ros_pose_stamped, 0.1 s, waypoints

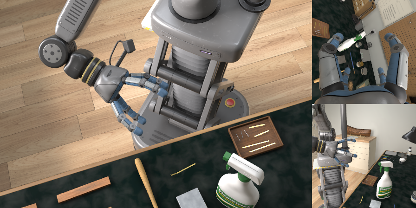R 425 83 350, 0 94 -34, 98 6 17, 118, tips 0 -66 124, 65 0 124, 0 65 124, -65 0 124. Camera 773 320 1155, -39 -25 -88, -46 89 -5
pose: {position: {x: 0.4248, y: 0.0833, z: 0.3498}, orientation: {x: -0.522, y: -0.629, z: -0.441, w: 0.369}}
gripper: {position: 0.1177}
thumb: {thumb_x: 0.0000, thumb_y: -0.0656, thumb_z: 0.1237}
index: {index_x: 0.0654, index_y: 0.0000, index_z: 0.1239}
middle: {middle_x: 0.0000, middle_y: 0.0654, middle_z: 0.1239}
ring: {ring_x: -0.0654, ring_y: 0.0000, ring_z: 0.1239}

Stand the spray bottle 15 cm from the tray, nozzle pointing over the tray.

pose: {position: {x: 0.4246, y: 0.1814, z: 0.3450}, orientation: {x: -0.483, y: -0.759, z: -0.357, w: 0.250}}
gripper: {position: 0.1059}
thumb: {thumb_x: 0.0000, thumb_y: -0.0594, thumb_z: 0.1235}
index: {index_x: 0.0594, index_y: 0.0000, index_z: 0.1234}
middle: {middle_x: 0.0000, middle_y: 0.0594, middle_z: 0.1234}
ring: {ring_x: -0.0594, ring_y: 0.0000, ring_z: 0.1234}
